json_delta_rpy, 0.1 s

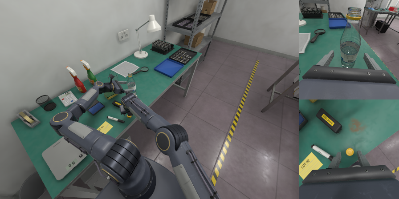R 313 462 52, 12 31 -94, 83 -56 -8, 52. L 468 618 102, 87 -29 -40, -32 -95 0, 96. Camera 33 53 744, 51 41 -76, 62 -78 0

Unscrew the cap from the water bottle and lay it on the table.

{"right": {"position": {"x": -0.4, "y": 0.1, "z": 16.2}}, "left": {"position": {"x": -15.9, "y": 5.3, "z": 6.6}}}
